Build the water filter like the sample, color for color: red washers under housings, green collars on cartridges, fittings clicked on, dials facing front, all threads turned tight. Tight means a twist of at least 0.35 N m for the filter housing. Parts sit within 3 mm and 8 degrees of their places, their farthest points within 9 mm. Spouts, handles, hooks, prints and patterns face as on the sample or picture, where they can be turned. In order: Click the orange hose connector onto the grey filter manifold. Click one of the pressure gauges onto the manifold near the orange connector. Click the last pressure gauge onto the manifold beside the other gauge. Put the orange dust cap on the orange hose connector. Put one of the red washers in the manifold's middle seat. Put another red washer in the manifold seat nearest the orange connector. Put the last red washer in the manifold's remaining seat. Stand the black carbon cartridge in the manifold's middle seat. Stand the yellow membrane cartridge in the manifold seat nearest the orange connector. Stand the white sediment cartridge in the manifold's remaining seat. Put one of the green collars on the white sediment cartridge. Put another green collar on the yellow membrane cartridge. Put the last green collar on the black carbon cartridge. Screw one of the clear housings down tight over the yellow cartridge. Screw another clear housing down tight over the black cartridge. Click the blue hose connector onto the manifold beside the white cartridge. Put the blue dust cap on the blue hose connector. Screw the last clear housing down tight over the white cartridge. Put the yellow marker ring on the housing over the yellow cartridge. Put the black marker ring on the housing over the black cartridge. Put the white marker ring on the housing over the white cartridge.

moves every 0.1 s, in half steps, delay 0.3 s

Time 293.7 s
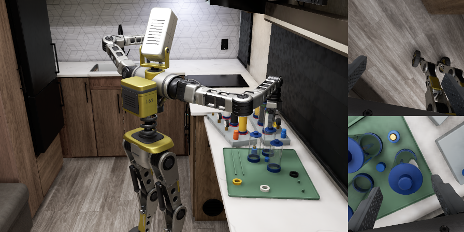C522 R619670640500600500532500595072e572623587 L464642799500600500568500427110e399590769

hold
R500508500
R500524500
R500542500
R500556500
R500556500
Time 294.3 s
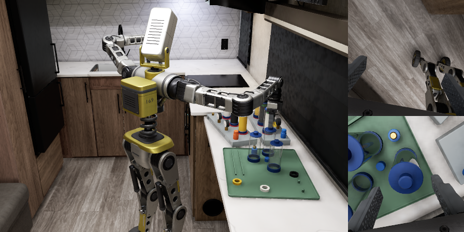C522 R619671640500600500532500595072e572624586 L464642799500600500568500427110e399590769

R500540500500498500500
R500522500
hold
R500502500
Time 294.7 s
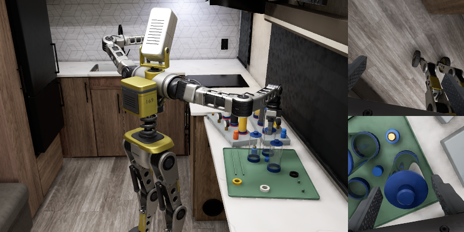C522 R619682640500600500532500595072e572625586 L464642799500600500568500427110e399590769

hold
hold
R500500500500500500479
hold
hold
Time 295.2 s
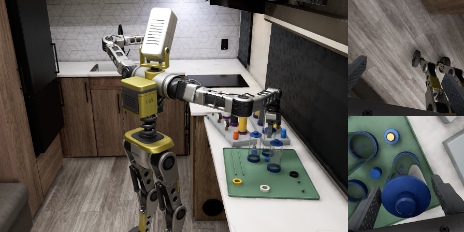C522 R619684640500600500532500595072e572625586 L464642799500600500568500427110e399590769

hold
R500490500500500500492
R501474502500498500500
R503456511500492500500
R503440526500482500500
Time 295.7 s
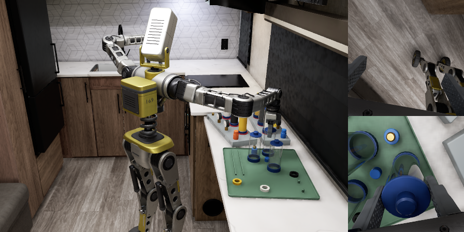C522 R619684640500600500532500595058e572625586 L464642799500600500568500427110e399590769

R504436537500472500500
R501444544500466500500e524492532 Le500500500
R500450548500464500500
R500452550501462498500
